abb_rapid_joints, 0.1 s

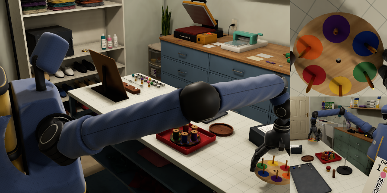R joints 129 44 -137 79 -78 30 -20, 844 -530 84, -1 1 -100, -73 68 1, 145, tips 0 -85 178, 15 83 179, -15 82 180. Torso joints 461. Camera -105 -1404 899, 38 84 -38, 91 -41 -2
MoveAbsJ [129.4,43.8,-137.4,79.2,-78.1,30.2,-20.1], vmax, fine, tool0;
g_MoveTo 145.2;
Set_thumb [0.0,-85.0,177.5];
Set_index [15.2,83.3,179.1];
Set_middle [-15.2,82.1,179.7];
Set_torso [461.1];

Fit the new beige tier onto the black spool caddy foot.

MoveAbsJ [131.0,42.8,-136.4,83.9,-78.0,30.3,-18.3], vmax, fine, tool0;
g_MoveTo 130.5;
Set_thumb [0.0,-64.8,182.0];
Set_index [15.2,66.5,182.9];
Set_middle [-15.2,68.4,182.8];
